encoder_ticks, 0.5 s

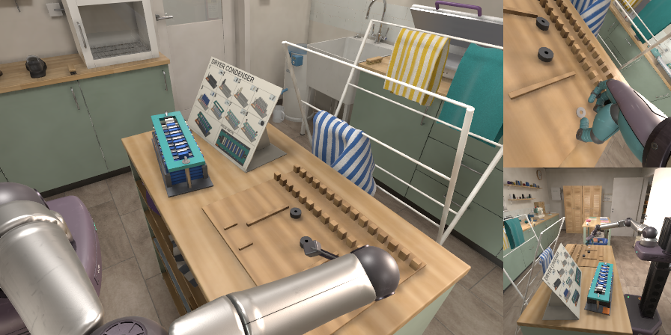R joints 66 86 75 70 -56 48 -43, 629 -226 29, 0 1 -100, 83 56 0, 20, tips 17 22 107, 17 71 108, 6 43 74, -10 40 66, -21 39 59. Torso joints 792. Base. Camera 257 -480 639, 35 72 -59, 90 -44 0
2801,3026,2904,2850,1415,2590,1555,20,17,22,107,17,71,108,6,43,74,-10,40,66,-21,39,59,792,0,0,2048

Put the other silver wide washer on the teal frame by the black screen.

2801,3024,2902,2855,1414,2587,1560,21,17,22,107,17,71,108,6,43,74,-10,40,66,-20,38,59,792,0,0,2048
